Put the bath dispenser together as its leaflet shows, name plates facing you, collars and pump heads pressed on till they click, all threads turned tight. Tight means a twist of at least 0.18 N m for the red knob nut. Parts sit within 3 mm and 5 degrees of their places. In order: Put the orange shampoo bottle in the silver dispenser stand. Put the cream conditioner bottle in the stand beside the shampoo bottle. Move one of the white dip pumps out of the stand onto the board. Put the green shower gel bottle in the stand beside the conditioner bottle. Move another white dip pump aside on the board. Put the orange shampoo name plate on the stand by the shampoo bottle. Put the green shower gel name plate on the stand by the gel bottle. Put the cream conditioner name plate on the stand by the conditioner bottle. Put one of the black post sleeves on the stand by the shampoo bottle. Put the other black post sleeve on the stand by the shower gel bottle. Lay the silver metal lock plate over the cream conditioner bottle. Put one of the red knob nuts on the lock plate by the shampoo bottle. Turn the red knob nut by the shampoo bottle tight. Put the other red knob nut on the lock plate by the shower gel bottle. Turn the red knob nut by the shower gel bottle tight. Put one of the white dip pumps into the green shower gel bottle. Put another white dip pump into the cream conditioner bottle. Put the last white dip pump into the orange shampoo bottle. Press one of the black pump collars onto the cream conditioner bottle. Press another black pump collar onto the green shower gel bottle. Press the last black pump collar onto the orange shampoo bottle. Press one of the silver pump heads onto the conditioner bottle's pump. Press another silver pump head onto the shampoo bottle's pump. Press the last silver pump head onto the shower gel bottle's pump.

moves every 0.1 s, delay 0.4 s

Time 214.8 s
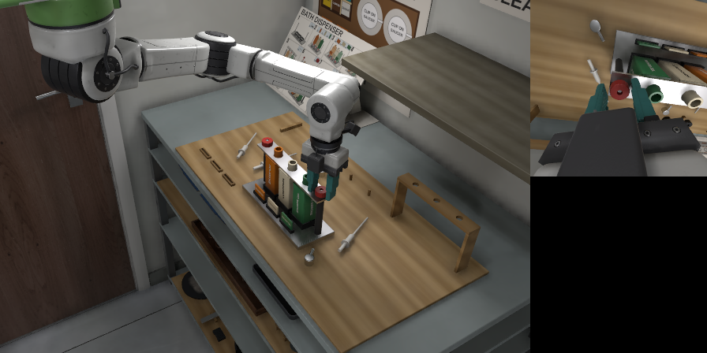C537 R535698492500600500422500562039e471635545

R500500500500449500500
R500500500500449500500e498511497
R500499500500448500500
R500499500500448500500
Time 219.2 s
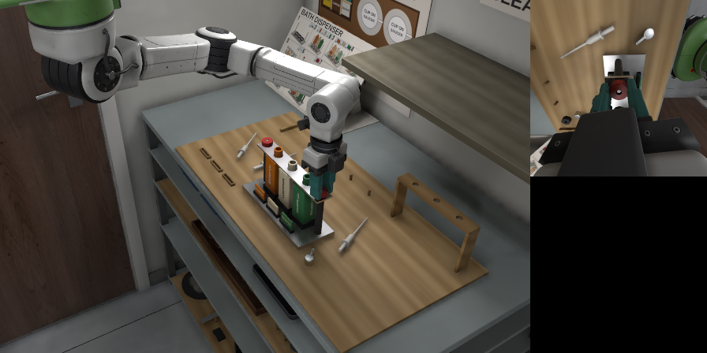C537 R535698492500600500417500444028e472633545

R500500500500558500500
R500500500500557500500
R500500500500557500500e503491500
R500500500500557500500
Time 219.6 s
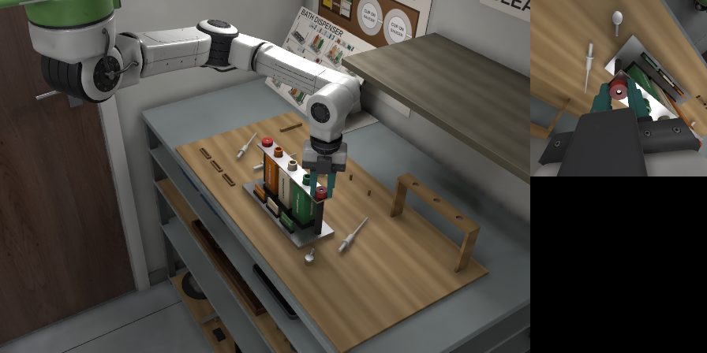C537 R535698492500600500403500523028e473629546

R500500500500557500500
R500500500500557500500e503492499
R500500500501553500500
R500500500501534500500
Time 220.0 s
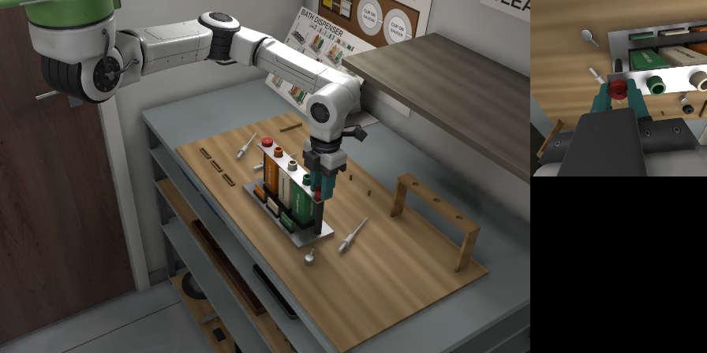C537 R535698492500600500452500588028e474625546

R500500500500513500500
hold
hold
R500500500500500500510
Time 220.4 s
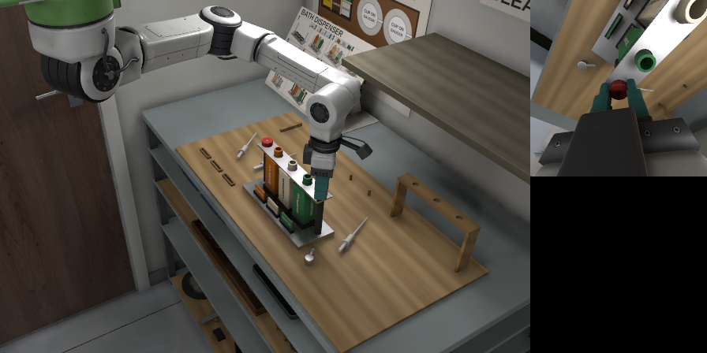C537 R535698492500600500526500597028e475622546

R500500500500500500508
hold
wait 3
R500499499500496500500
R500499499500477500500
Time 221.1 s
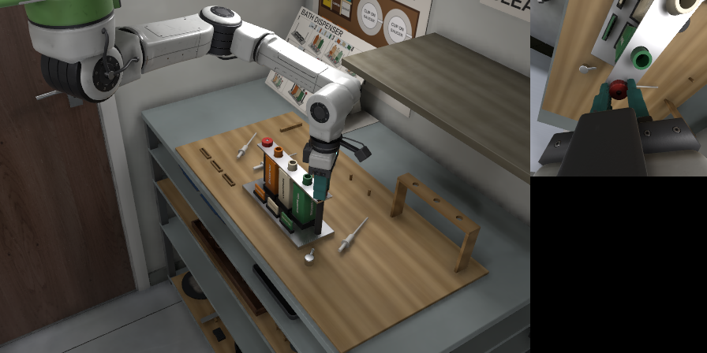C537 R535698492500600500531500595028e475622546

R500499500500457500500e499504500
R500500500500446500500
R500500500500444500500e499505500
R499500500500443500500
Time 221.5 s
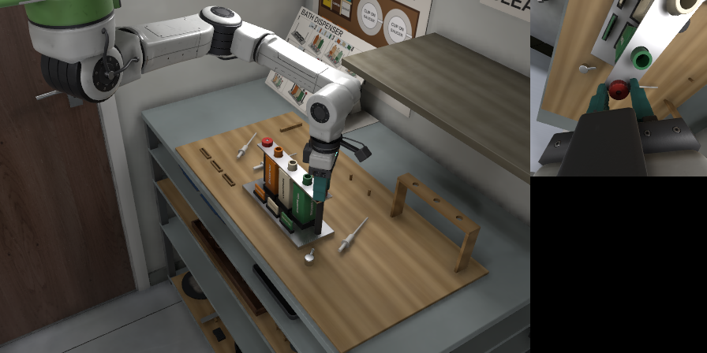C537 R535698492500600500529500596036e475622546

R499499500500443500500
R500500500500443500500e499506499
R500500500501444500500
R500499500500444500500
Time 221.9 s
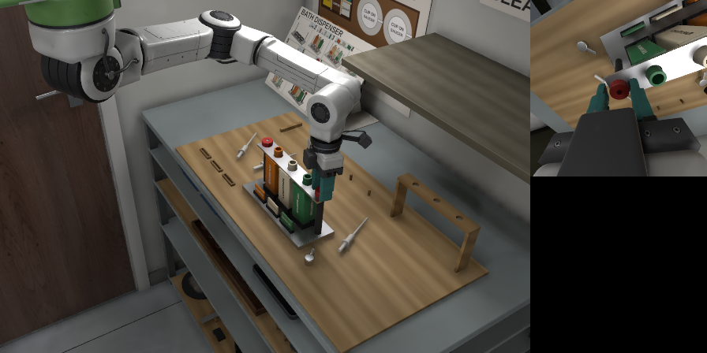C537 R535698492500600500460500592036e474624546

R500499499500443500500
R500500500500443500500e498509499
R500500499500444500500
R500500500500444500500
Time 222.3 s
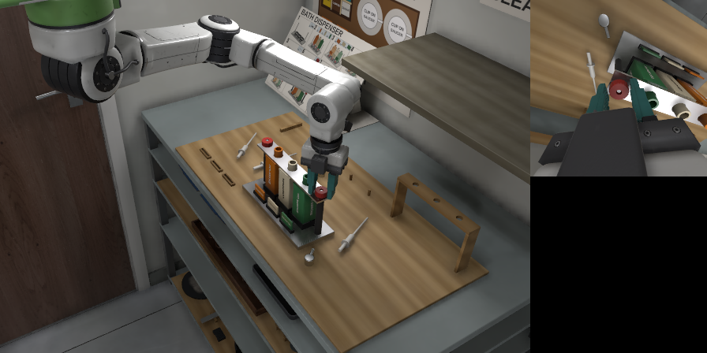C537 R535698492500600500406500533036e474627546

R500500500500443500500e497511498
R499500500501443500500
R500499500501443500500
R500500499500443500500e497513497
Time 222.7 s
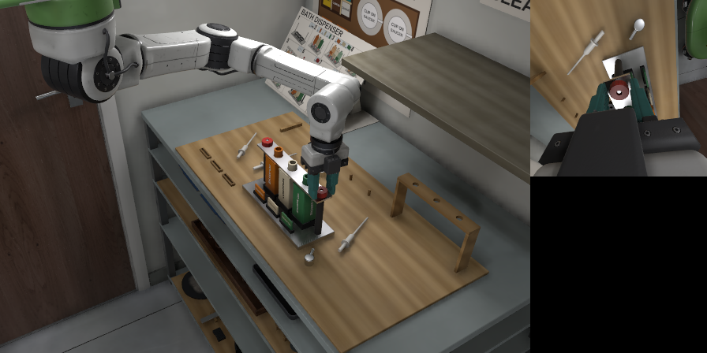C537 R535698492500600500412500453036e472632545

R500500500500443499500
R499499500500444499500e497512497
R500499500500444500500
R500500500500443500500
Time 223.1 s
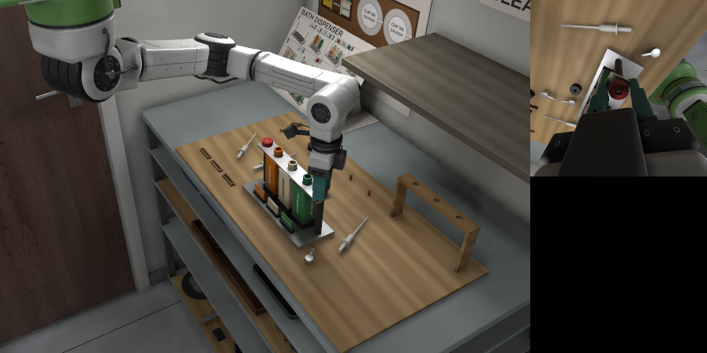C537 R535698492500600500475500403036e471637544

R500500499500443500500e497515494
R500500500500444500500
R500499500500448500500
R499500500500466500500e498509496
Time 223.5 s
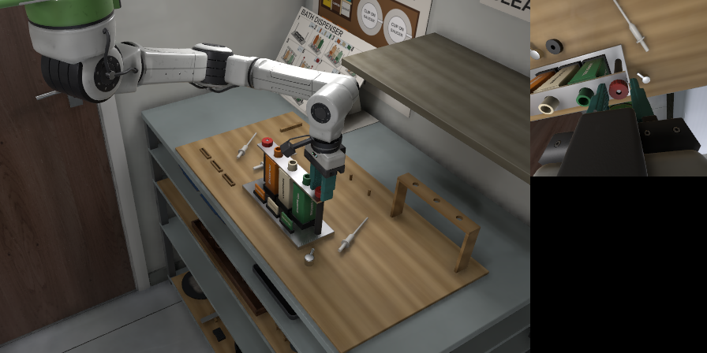C537 R535698492500600500554500416036e470642543

hold
hold
R500500500500500500485
hold
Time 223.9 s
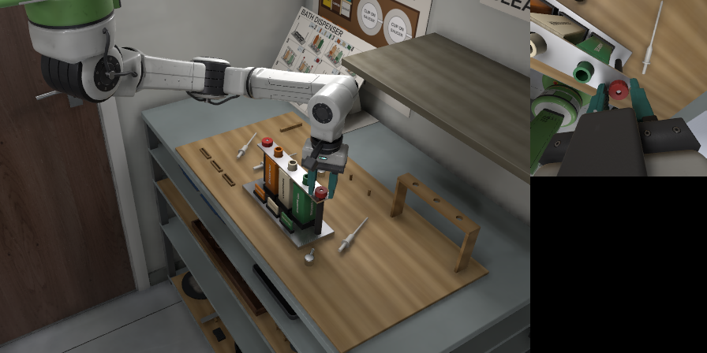C537 R535698492500600500598500480036e468649540

hold
hold
hold
hold
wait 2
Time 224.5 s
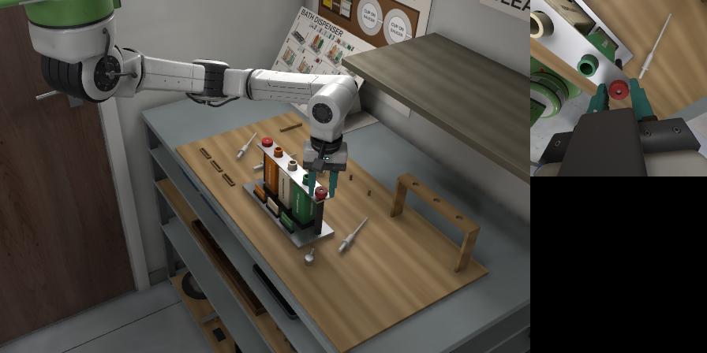C537 R535698492500600500600500492036e468650540

R500499499500504500493
R500499499500523500504
R500499499500544500500e503487506
R500499500500555500500
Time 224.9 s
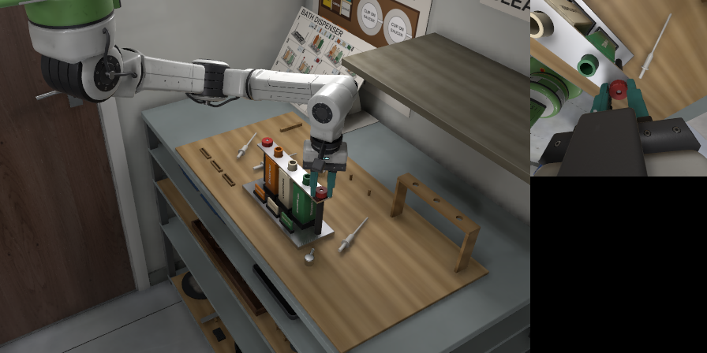C537 R535698492500600500600500492027e468650540

R500500500500557500500e503483507
R500499500500557500500
R500499500500557500500
R500500499500557500500e504484505
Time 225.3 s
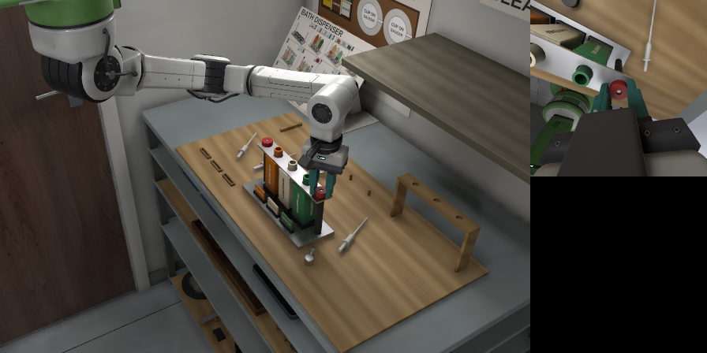C537 R535698492500600500588500452027e469647541

R500500499500557500500
R500500500500557500500
R500499500500557500500e503486503
R500499500500557500500
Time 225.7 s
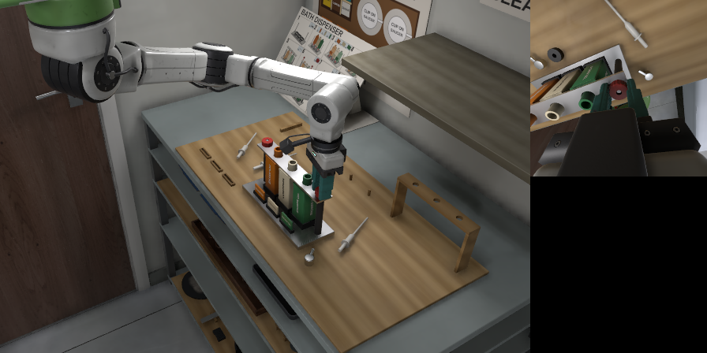C537 R535698492500600500523500403027e470641543

R500499500500557500500
R500499500501557500500e504488501
R500499500501557500500
R500499500500557500500
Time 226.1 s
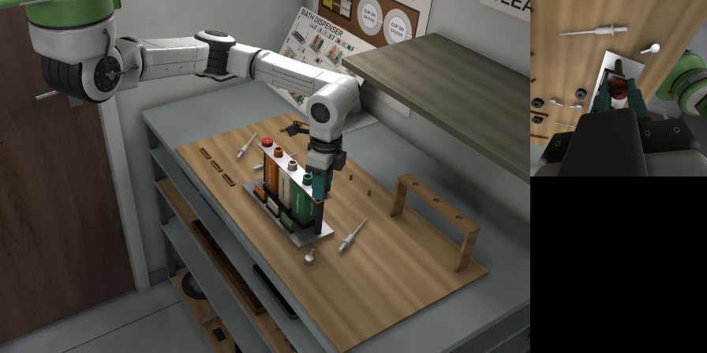C537 R535698492500600500444500417027e471635545

R500499500500558500500e503489501
R500499500500558500500
R500500500501557500500
R500499500501557500500e503491500
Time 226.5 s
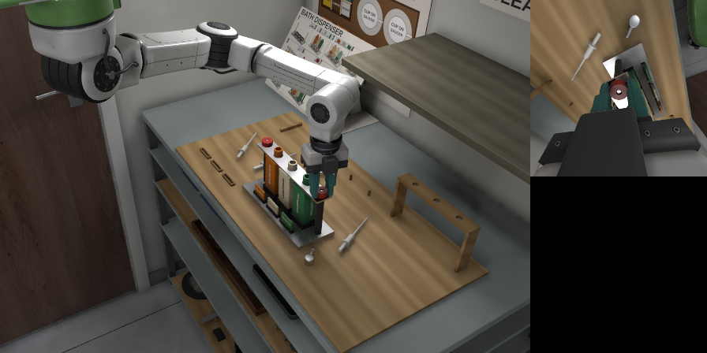C537 R535698492500600500401500485027e473630545

R500499500500557501500
R500499500500557501500e505488499
R500500500501557500500
R500499500500557500500
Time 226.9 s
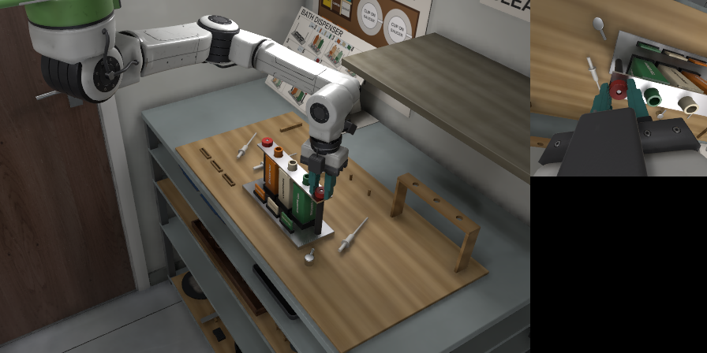C537 R535698492500600500423500563027e473627546

R500499500500554500500
R500499500500534500500
R500499500500513500500e501495500
hold
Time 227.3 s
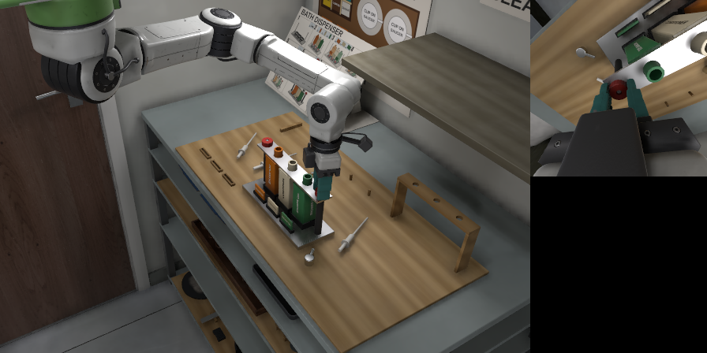C537 R535698492500600500494500600027e475623546

hold
hold
R500499500500500500510
R500499500500500500508
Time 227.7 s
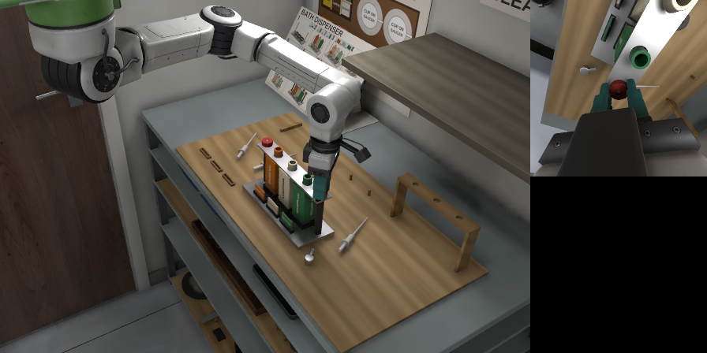C537 R535698492500600500535500594027e475621546

hold
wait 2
R500500499
R500500499500488500500
R500500500500465500500
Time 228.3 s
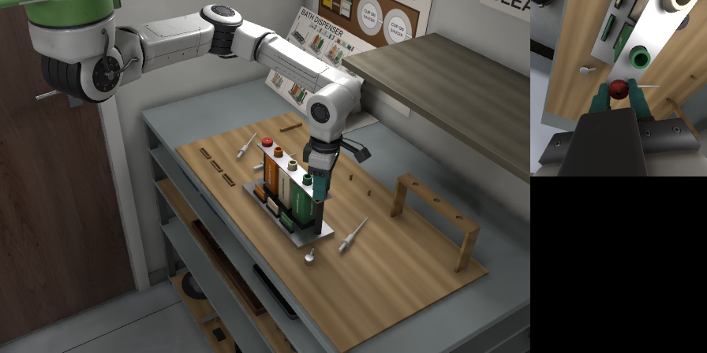C537 R535698492500600500535500594036e475621546

R500500500500449500500e499505500
R500500500500444499500
R500500500501443499500
R499500500500443500500e498507500
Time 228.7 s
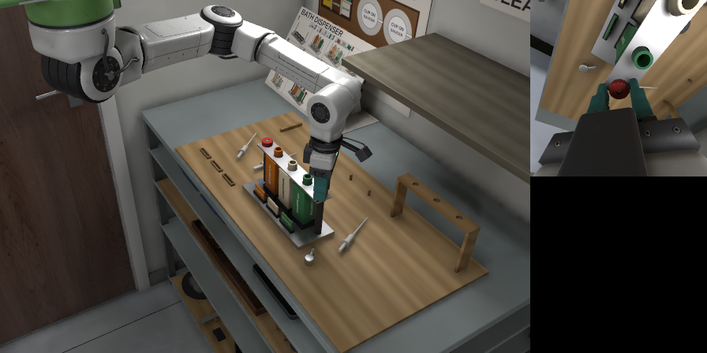C537 R535698492500600500522500597035e475621546

R499499500500443500500
R500499500500443500500
R500500500500443500500e498509499
R500500500500443500500
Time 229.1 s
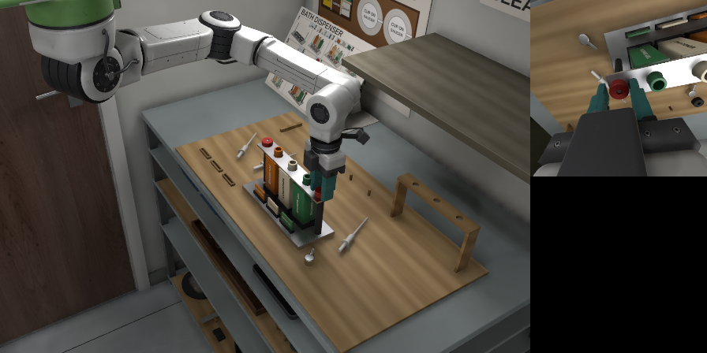C537 R535698492500600500445500583035e474624546

R500500500500443500500
R500500500500443500500e498509499
R500500500500443500500
R500499500501443500500
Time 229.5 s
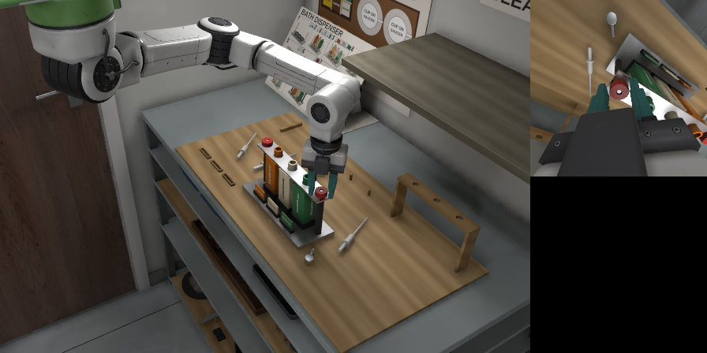C537 R535698492500600500401500515035e473628546

R500499499500443500500e498512497
R499500499500443500500
R499500500500442499500e497511498
R500500500500443500500
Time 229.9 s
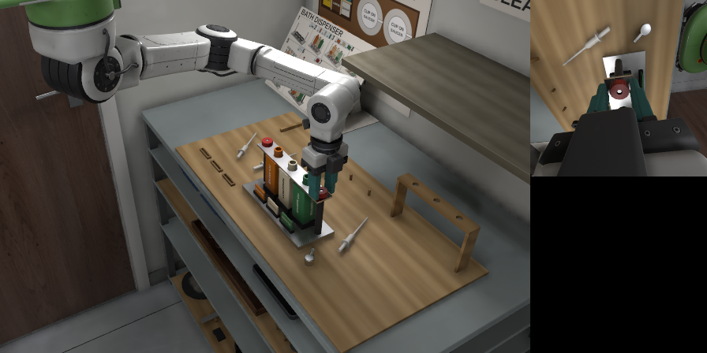C537 R535698492500600500422500437035e472632545

R500499500500443500500
R500500500500443500500e497513496
R500500500500443500500
R500500500500443500500
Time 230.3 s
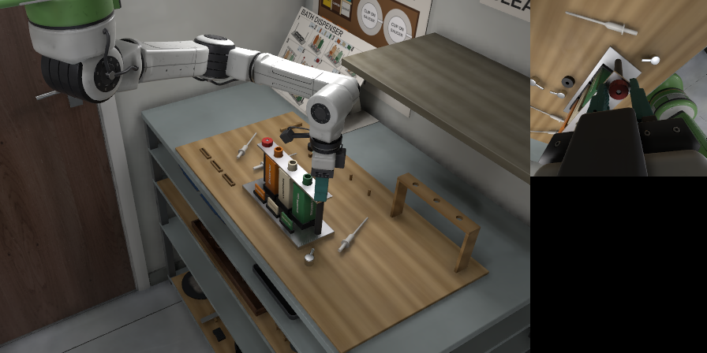C537 R535698492500600500494500400035e471637544

R499500499500443500500e497515494
R499499500501443500500
R500499500500455500500
R500500499500477500500
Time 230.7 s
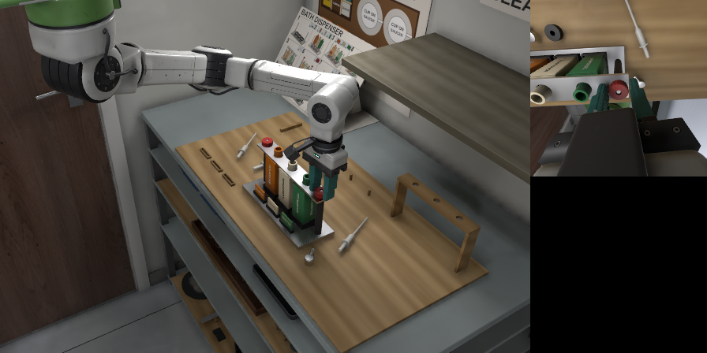C537 R535698492500600500570500428035e470643542

R500500500
hold
R500500500500501499485
hold
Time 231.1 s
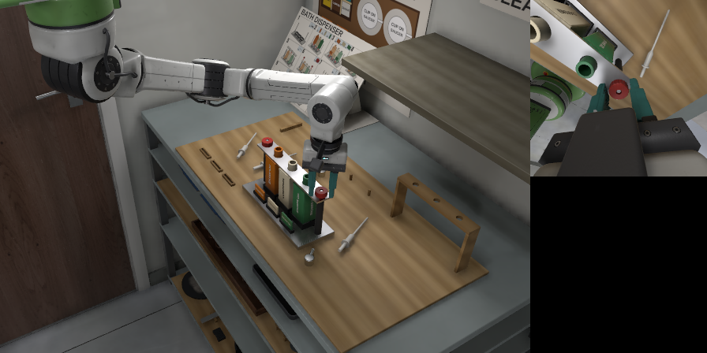C537 R535698492500600500600500490035e468649540

R500500500500500500500
hold
hold
hold
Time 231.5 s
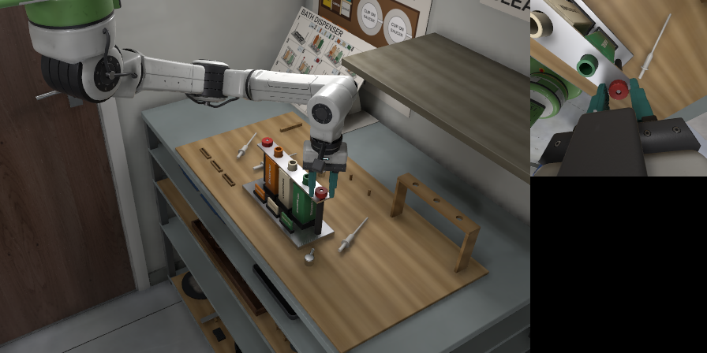C537 R535698492500600500600500492035e468650540

R500499500
hold
R500499499500513500500e502493503
R500499499500535500500
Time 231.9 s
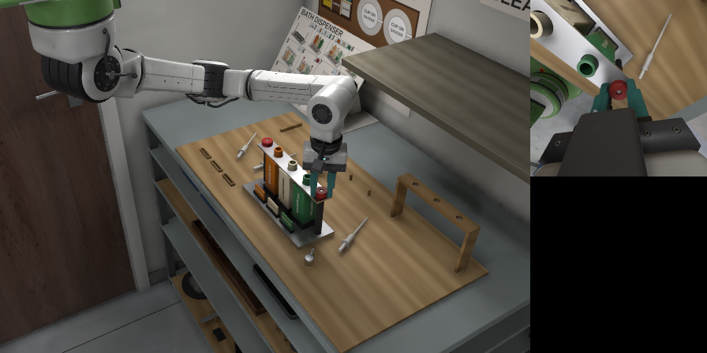C537 R535698492500600500600500492027e468650540

R500499500500551500500
R500499500500556500500e504482507
R500499500500556500500
R500499500500557500500
R500499500500557500500e504484504
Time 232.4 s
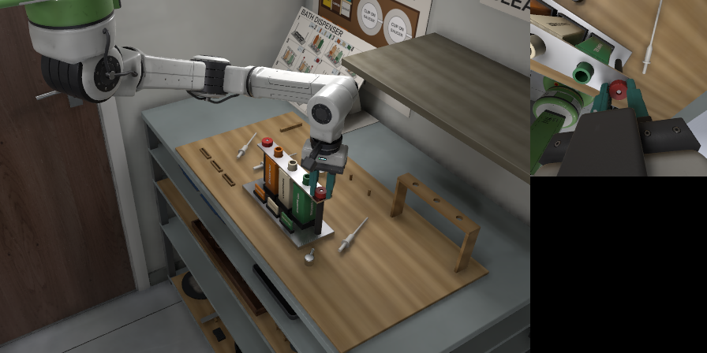C537 R535698492500600500592500461026e469648541

R500499500500557500500
R500499500500557500500
R500499500500557500500e504486503
R500499500501557500500
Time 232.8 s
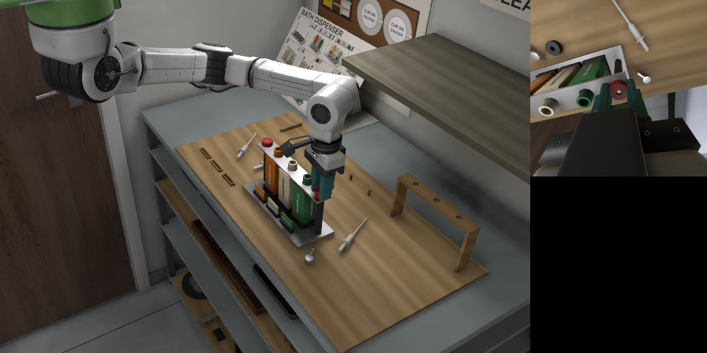C537 R535698492500600500533500406026e470642543

R500499500501557500500
R500499499501557500500e505486501
R500499500501558500500
R500499500500558500500
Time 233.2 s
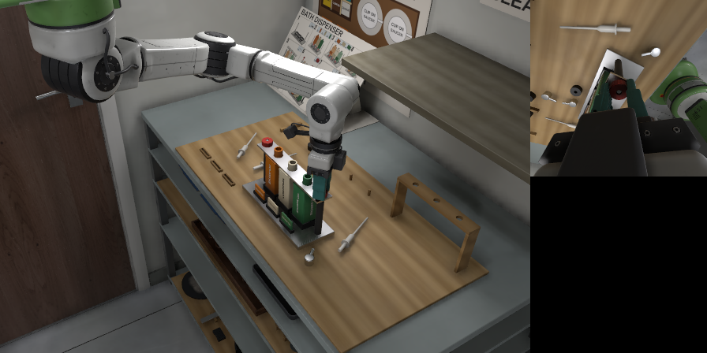C537 R535698492500600500453500412026e471636545

R500499500500557500500
R500499499500557500500e504489500
R500499499501557500500
R500499499500557500500
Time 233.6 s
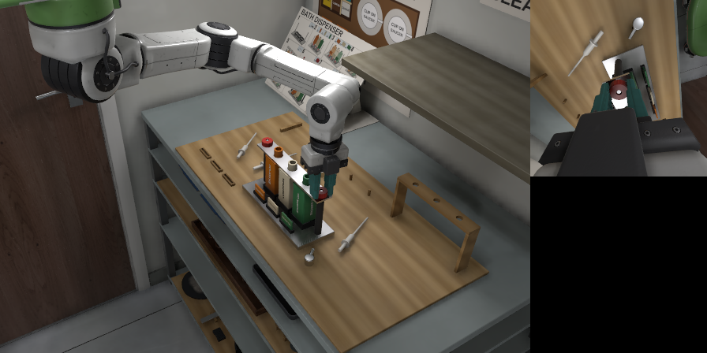C537 R535698492500600500403500475026e472630546

R500499500500557500500e503490500
R500499500500557500500
R500499500500557500500
R500499500500557500500e502493500
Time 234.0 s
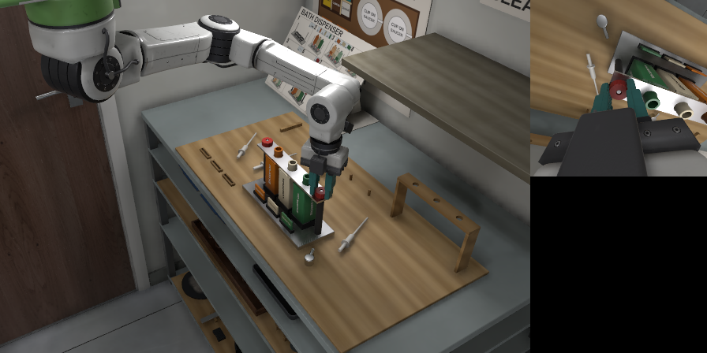C537 R535698492500600500416500555026e474626546

R500499500500557500500
R500499500501545500500
R500499500501523500500
hold
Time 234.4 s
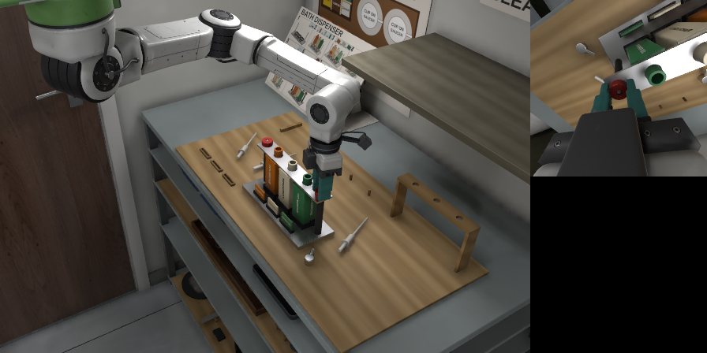C537 R535698492500600500484500599026e474623546

hold
R500499500500500500510
hold
hold
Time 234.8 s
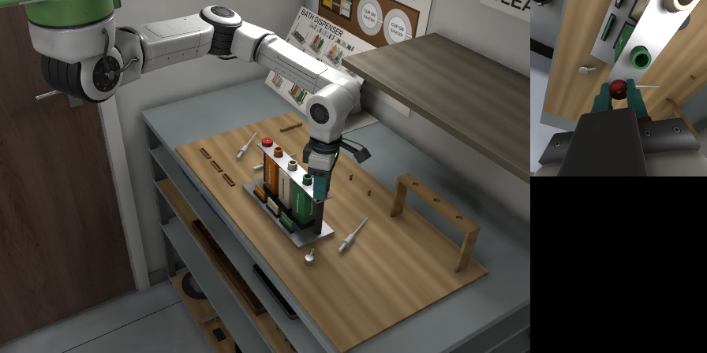C537 R535698492500600500534500594026e475622546

hold
R500500500500496500500
R500500500500477500500e502498499
R499500500500456500500
R499499499500445500500
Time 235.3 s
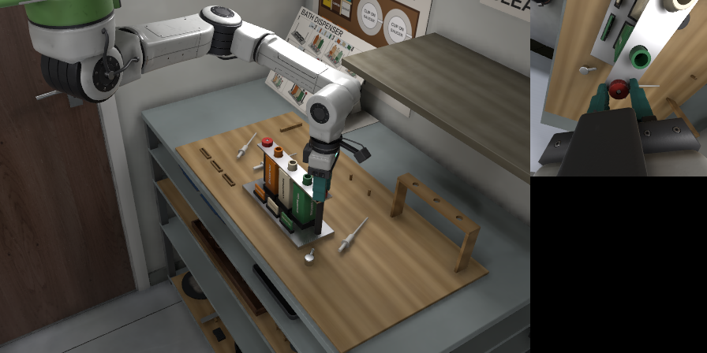C537 R535698492500600500535500594036e475622546

R500499499500443500500
R500500500500443500500e499507499
R500500501500443500500
R500500500500443500500e498506500
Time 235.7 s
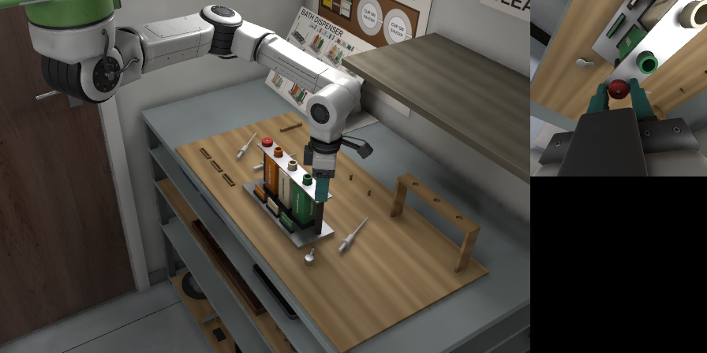C537 R535698492500600500503500600036e475622546

R500500500500443500500
R499499500500443500500
R499499500500443500500e498509499
R500500500500443500500
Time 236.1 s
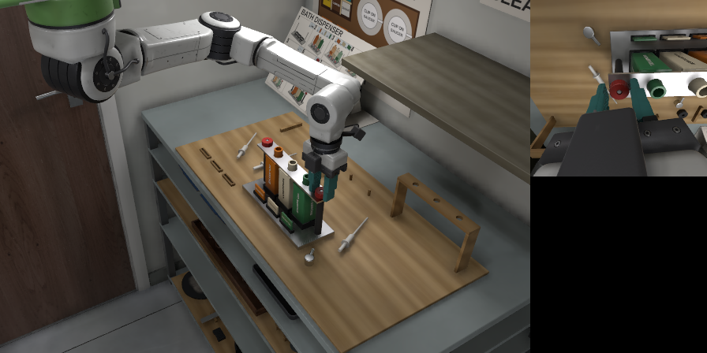C537 R535698492500600500428500570036e474625546

R500500499500443500500e499509498
R500500499500443500500
R500500500501443500500
R500500500500443500500e498510498
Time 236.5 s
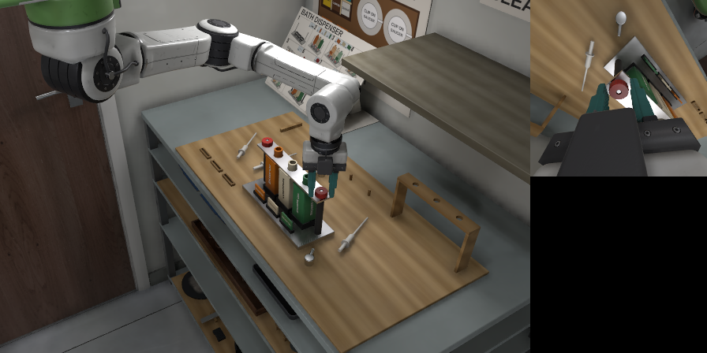C537 R535698492500600500400500494036e473629546

R500499500500443500500
R500499500500443500500
R499500500500443500500e497513497
R500500500500443500500
